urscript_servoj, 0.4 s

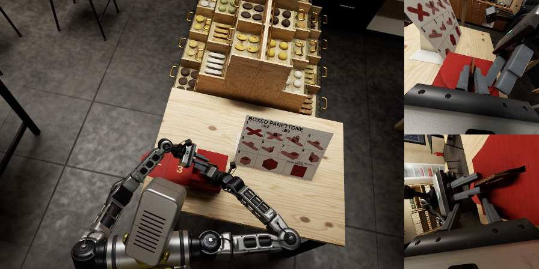R joints 77 95 -79 134 -80 30 62, 403 -227 179, 59 61 -53, -18 -54 -82, 50. L joints 61 -16 -44 54 -89 71 -60, 439 -258 168, -28 -88 -37, -95 30 0, 14. Torso joints 344. Base. Camera -117 -75 1539, 45 -12 -88, -9 -99 8
servoj([1.3438, 1.6583, -1.3850, 2.3414, -1.3908, 0.5286, 1.0887]) # right
rq_move(140) # right
servoj([1.0607, -0.2806, -0.7732, 0.9491, -1.5588, 1.2354, -1.0531]) # left
rq_move(223) # left
set_torso([0.344])
set_base([0.000, 0.000, 0.0000])

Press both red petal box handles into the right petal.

rq_move(241) # left
set_base([0.000, 0.000, 0.0001])
